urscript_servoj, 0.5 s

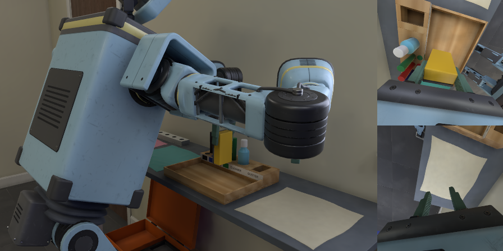R joints -8 82 40 131 -90 100 -84, 323 -432 185, 0 0 -100, 86 50 0, 44. L joints 109 -11 -87 87 -94 98 8, 366 -129 155, 0 9 -100, -100 -1 0, 62. Torso joints 437. Base. Camera -399 -867 452, 62 75 -23, 77 -64 0
servoj([-0.1424, 1.4309, 0.6908, 2.2787, -1.5773, 1.7539, -1.4732]) # right
rq_move(152) # right
servoj([1.8954, -0.1870, -1.5263, 1.5161, -1.6425, 1.7143, 0.1345]) # left
rq_move(112) # left
set_torso([0.437])
set_base([0.000, 0.000, 0.0000])

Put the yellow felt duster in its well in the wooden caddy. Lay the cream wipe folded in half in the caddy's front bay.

servoj([-0.1411, 1.4331, 0.6915, 2.2827, -1.5744, 1.7550, -1.4677]) # right
servoj([1.8956, -0.1840, -1.5257, 1.5204, -1.6423, 1.7142, 0.1356]) # left
rq_move(121) # left
set_base([0.000, -0.063, -0.0001])
